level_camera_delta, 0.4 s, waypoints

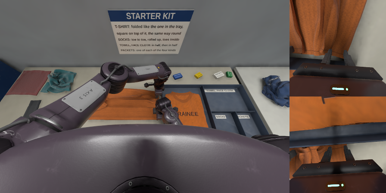R 97 693 197, 0 100 0, 1 0 -100, 39. L 95 692 371, 0 100 0, -1 0 100, 38. Base. Head 0 63. Camera 711, 0 89 45, 100 0 0

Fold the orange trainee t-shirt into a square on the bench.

R500504500500500500501 L500503500500500500503 E500500
